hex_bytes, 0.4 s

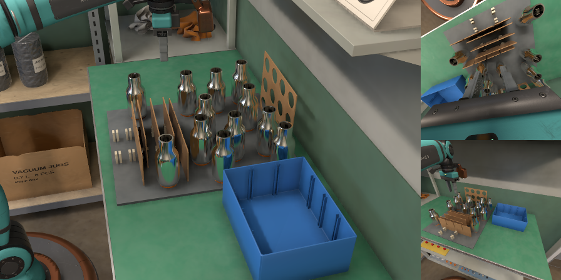R -125 608 1231, 0 100 0, -8 0 100, 41. Base. Camera 937, 0 59 81, 100 0 0

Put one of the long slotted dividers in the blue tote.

7346429FF7F17F3D0FD09800800800
